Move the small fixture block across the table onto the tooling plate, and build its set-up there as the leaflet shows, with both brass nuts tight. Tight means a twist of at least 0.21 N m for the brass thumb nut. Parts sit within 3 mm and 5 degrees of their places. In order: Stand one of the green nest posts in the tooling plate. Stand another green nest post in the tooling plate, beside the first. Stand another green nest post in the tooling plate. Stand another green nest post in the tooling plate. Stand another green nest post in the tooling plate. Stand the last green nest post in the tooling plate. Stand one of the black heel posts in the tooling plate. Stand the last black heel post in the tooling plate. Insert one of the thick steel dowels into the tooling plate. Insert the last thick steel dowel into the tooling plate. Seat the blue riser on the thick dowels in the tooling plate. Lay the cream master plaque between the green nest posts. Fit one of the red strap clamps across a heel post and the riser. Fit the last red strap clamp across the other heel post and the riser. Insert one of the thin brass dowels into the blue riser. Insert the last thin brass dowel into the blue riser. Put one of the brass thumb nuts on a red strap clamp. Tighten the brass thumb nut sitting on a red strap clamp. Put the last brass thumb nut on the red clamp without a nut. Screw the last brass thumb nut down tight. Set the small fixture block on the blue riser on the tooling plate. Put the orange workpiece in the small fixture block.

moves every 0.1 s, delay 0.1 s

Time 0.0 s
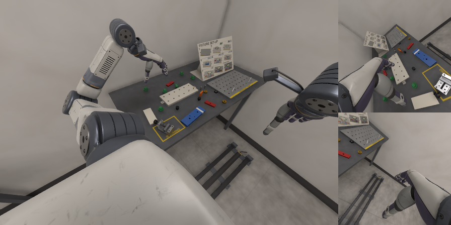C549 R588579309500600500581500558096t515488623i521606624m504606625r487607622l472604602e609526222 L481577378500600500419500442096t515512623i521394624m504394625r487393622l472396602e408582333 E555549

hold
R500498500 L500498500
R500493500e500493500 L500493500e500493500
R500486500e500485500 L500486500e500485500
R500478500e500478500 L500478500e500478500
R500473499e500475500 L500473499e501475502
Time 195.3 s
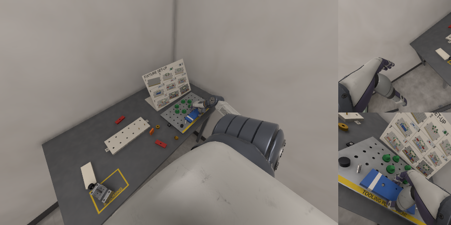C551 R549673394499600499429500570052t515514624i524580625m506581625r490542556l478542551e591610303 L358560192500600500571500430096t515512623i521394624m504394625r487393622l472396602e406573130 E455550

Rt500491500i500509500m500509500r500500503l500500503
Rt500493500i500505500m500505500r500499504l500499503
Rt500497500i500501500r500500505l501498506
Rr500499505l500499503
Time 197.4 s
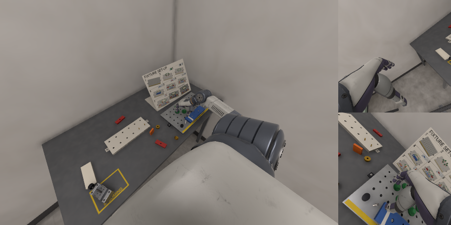C551 R519657381499600499415500553068t515505624i524588625m506588625r490540566l479539560e592608307 L358560192500600500571500430096t515512623i521394624m504394625r487393622l472396602e406573130 E455550

R441497476500487500500
R442498476500488501500
R443498476500488501500
R443498475500487501500
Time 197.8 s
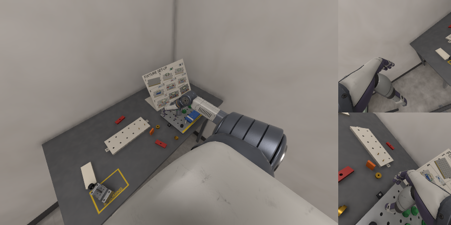C551 R496656372500600499407500537068t515505624i524588625m506588625r490540566l479539560e583612313 L358560192500600500571500430096t515512623i521394624m504394625r487393622l472396602e406573130 E455550

R444498474500487500500
R444499472500487500500e462516511
R444499470500488501500e459517508
R445499469500488501500e459515506
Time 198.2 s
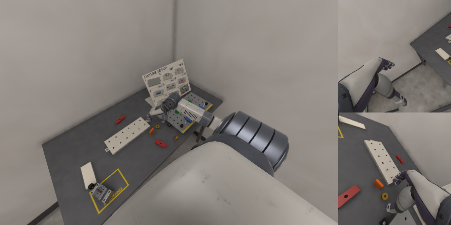C551 R474656361500600499402500520068t515505624i524588625m506588625r490540566l479539560e570617319 L358560192500600500571500430096t515512623i521394624m504394625r487393622l472396602e406573130 E455550

R446499468500487501500e458513506
R447499467500487500500
R448500465500487500500
R448500463500487500500
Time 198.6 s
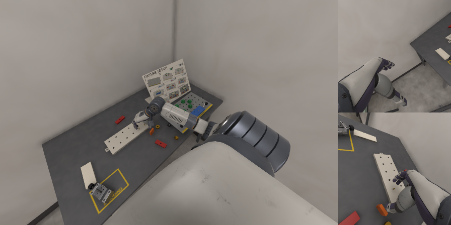C551 R453655349500600499400500504068t515505624i524588625m506588625r490540566l479539560e554622321 L358560192500600500571500430096t515512623i521394624m504394625r487393622l472396602e406573130 E455550

R450501463500486501500
R451501461500486501500
R453501460501487500500
R454501459501487500500
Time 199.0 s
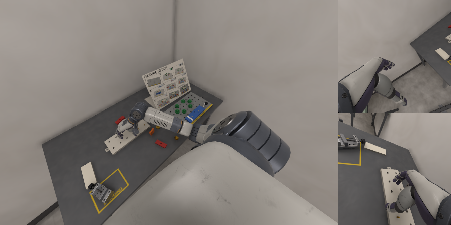C551 R434656334500600499401500485068t515505624i524588625m506588625r490540566l479539560e536625321 L358560192500600500571500430096t515512623i521394624m504394625r487393622l472396602e406573130 E455550

R454501457500487501500e454502489
R455502457500487501500e456499489
R455502456500487500500e457492497
R456502457500487500500e457488498
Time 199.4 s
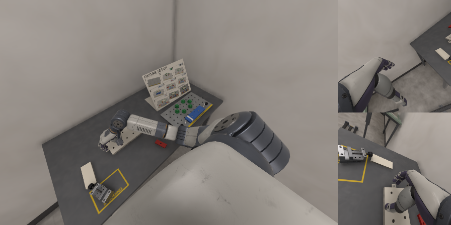C551 R416656317500600500405500468068t515505624i524588625m506588625r490540566l479539560e519625318 L358560192500600500571500430096t515512623i521394624m504394625r487393622l472396602e406573130 E455550

R456503457500487500500
R456503456500487501500
R456502456500487501500
R456503455500486501500e452478489
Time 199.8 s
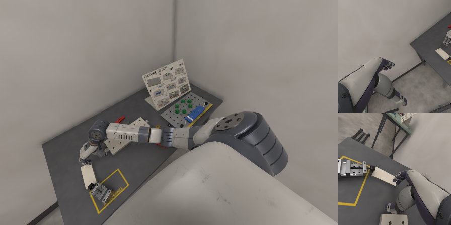C551 R398658300500600500413500451068t515505624i524588625m506588625r490540566l479539560e501621315 L358560192500600500571500430096t515512623i521394624m504394625r487393622l472396602e406573130 E455550

R462512462500488500500e458473497
R474528475500492500500e469476501
R487536488e482485501
R495533496e492491501
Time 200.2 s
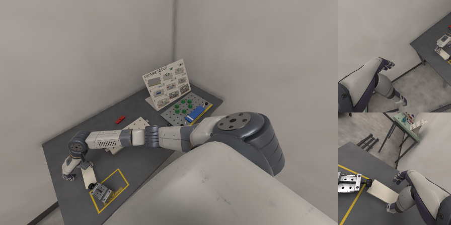C551 R386662287501600500420501440068t515505624i524588625m506588625r490540566l479539560e484612312 L358560192500600500571500430096t515512623i521394624m504394625r487393622l472396602e406573130 E455550

R499522500e497496502
hold
hold
hold
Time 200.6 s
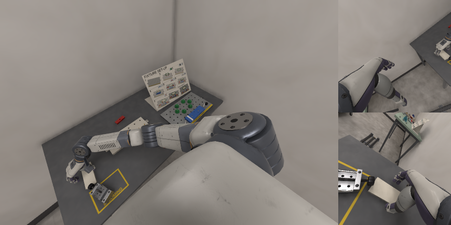C551 R385672286500600500421500439068t515505624i524588625m506588625r490540566l479539560e481609312 L358560192500600500571500430096t515512623i521394624m504394625r487393622l472396602e406573130 E455550

hold
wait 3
R501506501500499500500
R501512502e498498499
R501516502e497497499
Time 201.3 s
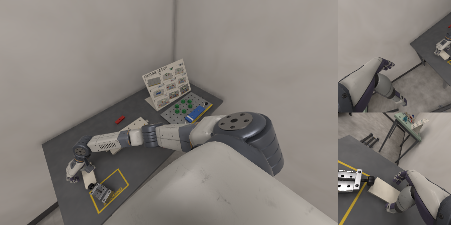C551 R385672286500600500421500439068t515505624i524588625m506588625r490540566l479539560e481609312 L358560192500600500571500430096t515512623i521394624m504394625r487393622l472396602e406573130 E455550

R500513501e497497499
R500509500
hold
hold
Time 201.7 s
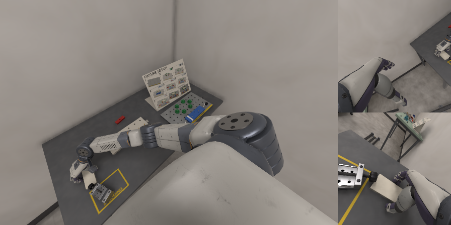C551 R385678286500600500421500439068t515505624i524588625m506588625r490540566l479539560e480609311 L358560192500600500571500430096t515512623i521394624m504394625r487393622l472396602e406573130 E455550

Rt500505500i500495500m500495500
hold
Ri500495500m500495500
Rt500504500i500495500m500495500
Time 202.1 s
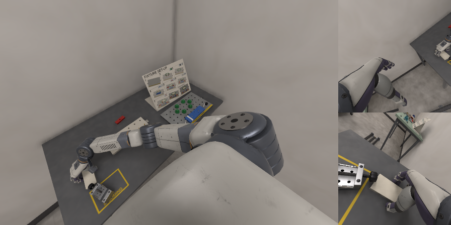C551 R385678286500600500421500439061t515508624i524585625m506584625r490540566l479539560e480609311 L358560192500600500571500430096t515512623i521394624m504394625r487393622l472396602e406573130 E455550

Rt500504500i500495500m500495500
Rt500504500i500495500m500495500
Rt500504500i500495500m500495500
Rt500502500i500499500m500499500
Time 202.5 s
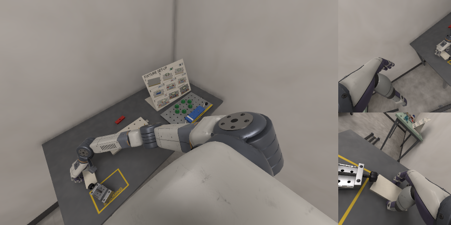C551 R385678286500600500421500439052t515512625i524579626m506579625r490540566l479539560e480609311 L358560192500600500571500430096t515512623i521394624m504394625r487393622l472396602e406573130 E455550

Rt500509499i499497499m500497499r500500498l500500498
Rt501516498i499494499m500494498r500500497
Rt501518498i499492499m500492498r500500497l501500497
Rt501518497i500490499m500490498r500500497
Rr500500497l501501497
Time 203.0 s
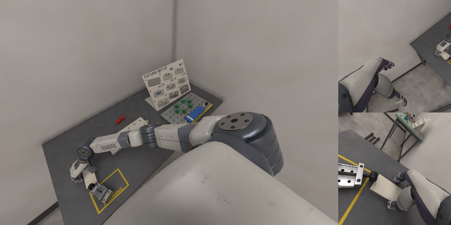C551 R385678286500600500421500439049t515514624i523578625m506578625r490540563l479539557e480609311 L358560192500600500571500430096t515512623i521394624m504394625r487393622l472396602e406573130 E455550

Rr500500497
Rr500500497l500500498
Ri499491499r500500497l500500498
hold
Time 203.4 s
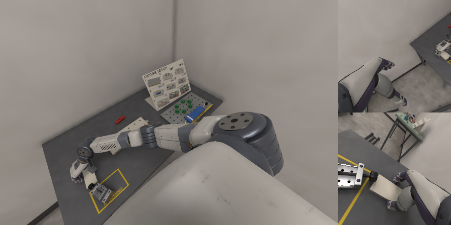C551 R385678286500600500421500439049t515514624i524578625m507578625r490540560l479540554e480609311 L358560192500600500571500430096t515512623i521394624m504394625r487393622l472396602e406573130 E455550

Rr500501498l500501498
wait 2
R497497503r499501499l500501499
R494493506e494491504
R493486507e494488509
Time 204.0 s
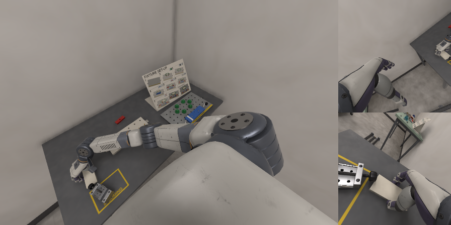C551 R385677287500600500421500438049t515514624i524578625m507578625r490541557l479541552e480609311 L358560192500600500571500430096t515512623i521394624m504394625r487393622l472396602e406573130 E455550

R496478506r500502499e499490512
R501467509500501500500
R506459516500503500500
R519468530500507500500
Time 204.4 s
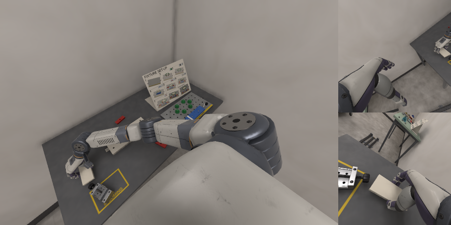C551 R383667290500600500421500439049t515514624i524578625m507578625r490543556l478541551e480605315 L358561192500600500571500430096t515512623i521394624m504394625r487393622l472396602e406573130 E455550

R531481541500511500500
R539493549500513500500
R539495549499514500500
R540497548499513500500
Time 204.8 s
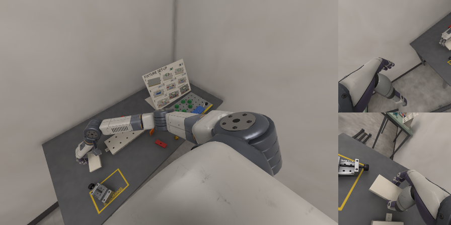C551 R395660306500600500413500451049t515514624i524578625m507578625r490543556l478541551e493605329 L358560192500600500571500429096t515512623i521394624m504394625r487393622l472396602e406573130 E455550

R539496547500513500500
R539496548500513499500e546495524
R539496549500514499500
R540496548500513500500t502518498
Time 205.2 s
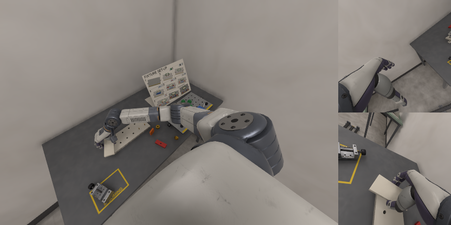C551 R410658325500600500405500468049t515514624i524578625m507578625r490543556l478541551e512605339 L358560192500600500571500430096t515512623i521394624m504394625r487393622l472396602e406573130 E455550

R541496547500513500500
R542496546500513500500
R543497545500514499500
R544498544500514500500
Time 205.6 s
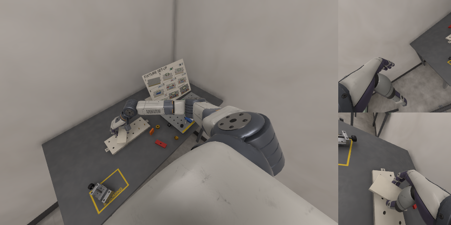C551 R426657343500600500401500486049t516514625i524578625m507578625r490543556l478541551e529603345 L358560192500600500571500430096t515512623i521394624m504394625r487393622l472396602e406573130 E455550

R545497544500514500500
R546498542500513500500
R546498541500513500500e539482504
R548498540500513500500
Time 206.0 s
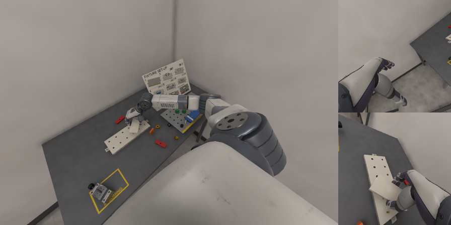C551 R443656360499600500400499504049t516514625i524578625m507578625r490543556l478541551e546598347 L358560192500600500571500430096t515512623i521394624m504394625r487393622l472396602e406573130 E455550

R549498539500513499500
R550499538500513499500
R551500537500514500500
R552500536500514500500
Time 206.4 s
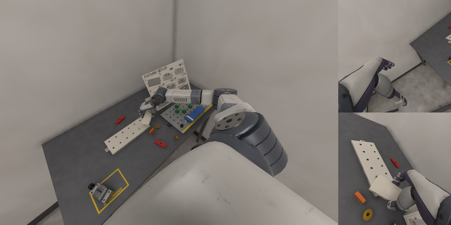C551 R460656374500600500402500519049t516514625i524578625m507578625r490543556l478541551e561591348 L358560192500600500571500430096t515512623i521394624m504394625r487393622l472396602e406573130 E455550

R551500534500513500500
R553500534500513500500
R553501532500513500500
R554500532500513499500
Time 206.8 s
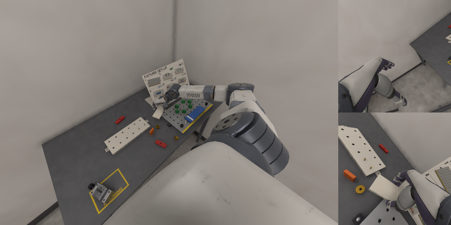C551 R483656389500600500408500539049t516514625i524578625m507578625r490543556l478541551e574583346 L358560192500600500571500430096t515512623i521394624m504394625r487393622l472396602e406573130 E455550

R553500532500513499500
R555501532500513500500
R554501531500513500500
R554500532500513500500
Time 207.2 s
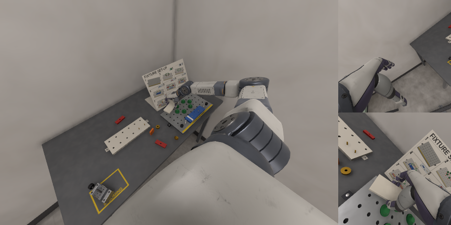C551 R501656400500600500415500553049t516514625i524578625m507578625r490543556l478541551e582575343 L358560192500600500571500430096t515512623i521394624m504394625r487393622l472396602e406573130 E455550

R552501531500513500500
R547508528500512500500
R539516522500510499500
R524521513
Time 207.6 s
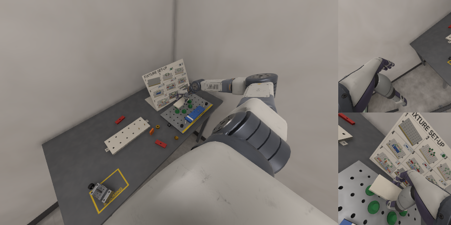C551 R523658414499600500427500568049t516514625i524578625m507578625r490543556l478541551e586570342 L358560192500600500571500430096t515512623i521394624m504394625r487393622l472396602e406573130 E455550

R510522505
R501514501
hold
hold
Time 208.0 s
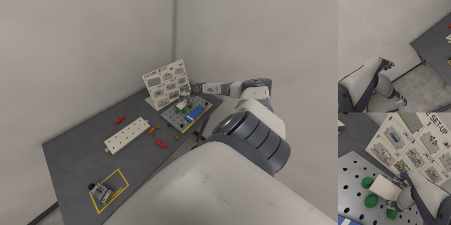C551 R528665416500600499429500570049t516514625i524578625m507578625r490543556l478541551e585575341 L358560192500600500571500430096t515512623i521394624m504394625r487393622l472396602e406573130 E455550

hold
hold
Rt500518497m499492498
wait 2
R500503500
R501506500
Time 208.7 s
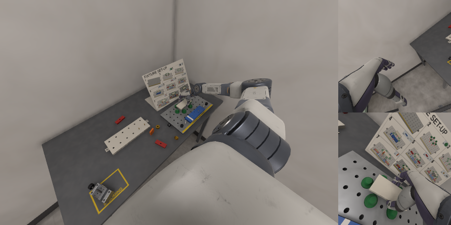C551 R528665416500600500429500570049t515514624i524578625m506578625r490543556l478541551e584575341 L358560192500600500571500430096t515512623i521394624m504394625r487393622l472396602e406573130 E455550

R500507500e497503501
R500506500e497502502
R500505500
R500506500
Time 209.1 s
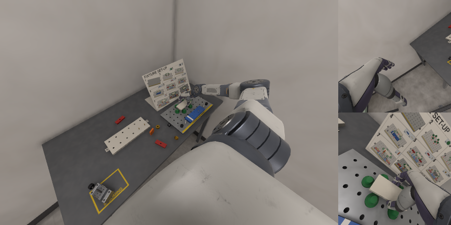C551 R528667416500600500429500570049t515514624i524578625m506578625r490543556l478541551e583576342 L358560192500600500571500430096t515512623i521394624m504394625r487393622l472396602e406573130 E455550

R500505500
R500505500
hold
hold
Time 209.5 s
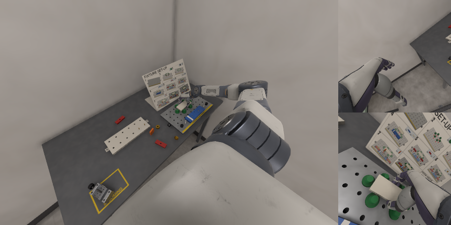C551 R528669416500600500429500570049t515514624i524578625m506578625r490543556l478541551e583578342 L358560192500600500571500430096t515512623i521394624m504394625r487393622l472396602e406573130 E455550

hold
R500502499
R500504499t501514498i499493499m500494499
R500504500499500501500t500505500i500498500m500498500
Rt500499500i500501500m500501500
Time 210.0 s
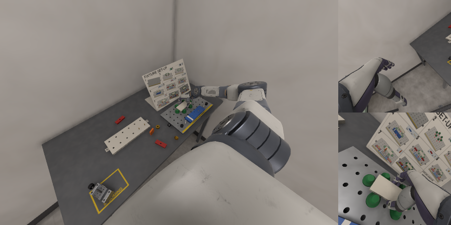C551 R528670416500600500429500570049t515514624i524578625m506578625r490543556l478541551e582579342 L358560192500600500571500430096t515512623i521394624m504394625r487393622l472396602e406573130 E455550

R500500500500500500500t500497500i500503500m500503500
Rt500495500i500505500m500505500
Rt500494500i500507500m500507500r500498503l500500503
Rt500497500i500505500m500505500r500498506l500499503
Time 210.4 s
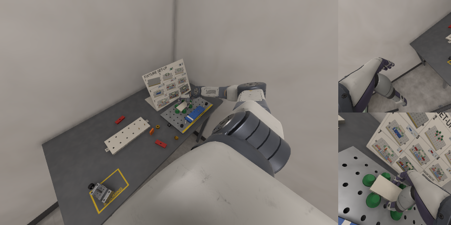C551 R528671416500600499429500570056t515510625i524581625m506581625r490543556l478541551e582579342 L358560192500600500571500430096t515512623i521394624m504394625r487393622l472396602e406573130 E455550

Rr500499504l501498506
Rr500500502
Rr500500502l500500503
Rl500500502
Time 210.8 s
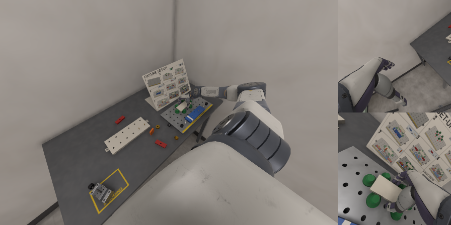C551 R528671416500600499429500570063t515507624i524586625m506586625r490541561l479540556e582579342 L358560192500600500571500430096t515512623i521394624m504394625r487393622l472396602e406573130 E455550

Rr500500502l500500502
Rr500500502
Rr500500502
R500497500r500500502
R500491500
R501482500r500499501
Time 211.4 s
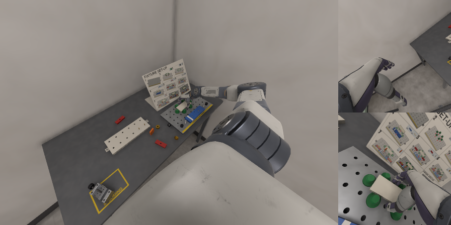C551 R528671416500600499429500570063t515507624i524586625m506586625r490541565l478539559e582579342 L358560192500600500571500430096t515512623i521394624m504394625r487393622l472396602e406573130 E455550

R500474500
R500473500
R500476500
R500484500
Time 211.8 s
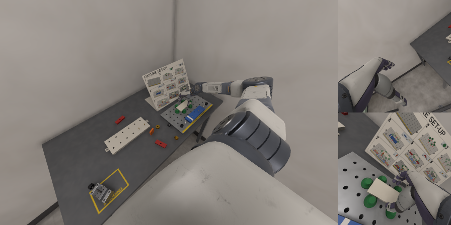C551 R528662416500600500429500570063t515507624i524586625m506586625r490540566l479539559e585572342 L358560192500600500571500430096t515512623i521394624m504394625r487393622l472396602e406573130 E455550

R500492500
hold
hold
hold
hold
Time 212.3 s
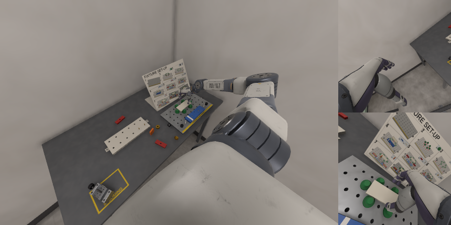C551 R528658416500600499429500570063t515507624i524586625m506586625r490540566l479539559e586569342 L358560192500600500571500430096t515512623i521394624m504394625r487393622l472396602e406573130 E455550

Re501506498
Re502510496
Re502514495
Re502515494
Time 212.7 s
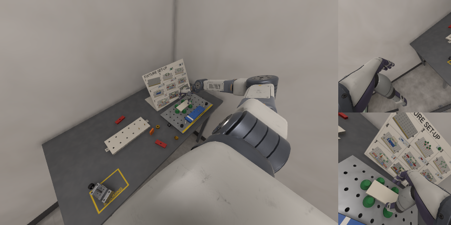C551 R528658416500600499429500570063t515507624i524586625m506586625r490540566l479539559e587571341 L358560192500600500571500430096t515512623i521394624m504394625r487393622l472396602e406573130 E455550

R500500500e502516493
Re502517492
Re501518492
Re500518492
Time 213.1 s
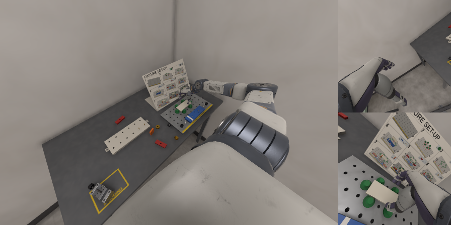C551 R528658416500600499429500570063t515507624i524586625m506586625r490540566l479539559e588577338 L358560192500600500571500430096t515512623i521394624m504394625r487393622l472396602e406573130 E455550

hold
hold
hold
R499500500500499500500t500501500i500499500m500499500
R497499495500497500500t500511500i500490500m500490500
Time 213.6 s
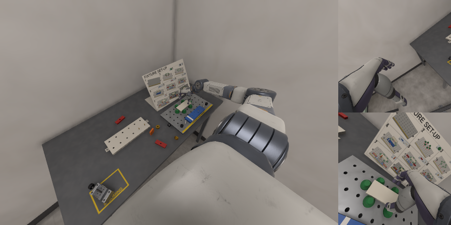C551 R528658416500600499429500570063t515507624i524586625m506586625r490540566l479539559e588582336 L358560192500600500571500430096t515512623i521394624m504394625r487393622l472396602e406573130 E455550

R495498489500493500500t500505500i500498500m500498500
R491497482500488500500i500497500m500497500
R487496476500484500500t500503500i500495500m500495500
R484497471500482500500i500495500m500495500
